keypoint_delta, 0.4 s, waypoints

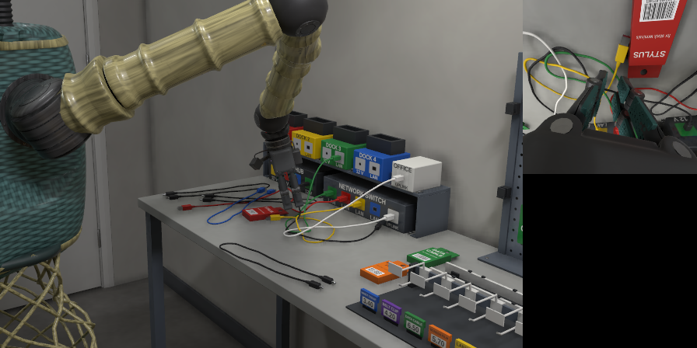R 82 557 1718, 24 97 2, -5 -1 100, 20. Base. Camera 1413, 0 27 96, 100 0 0

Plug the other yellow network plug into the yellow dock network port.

R494530500517496506511496505 B500500500
